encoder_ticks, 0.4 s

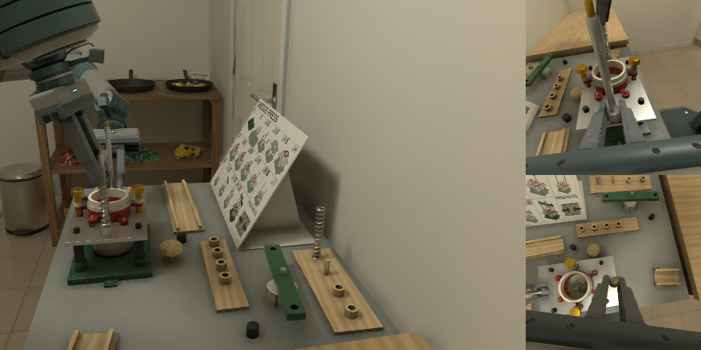R joints 114 26 -94 136 -87 91 -54, 455 -98 1024, 33 -10 -94, -29 -96 -1, 18. L joints 88 61 -106 127 120 -29 129, 461 94 916, -1 -83 -56, -100 1 -1, 24. Torso joints 645. Base. Camera 536 -932 1326, 25 90 -35, 97 -25 4
3348,2348,974,3599,1057,3079,1433,18,3055,2739,844,3494,3411,1716,3518,24,645,0,0,2048

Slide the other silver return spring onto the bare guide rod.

3347,2348,973,3597,1057,3079,1430,31,3055,2738,840,3495,3404,1718,3520,14,644,0,0,2048
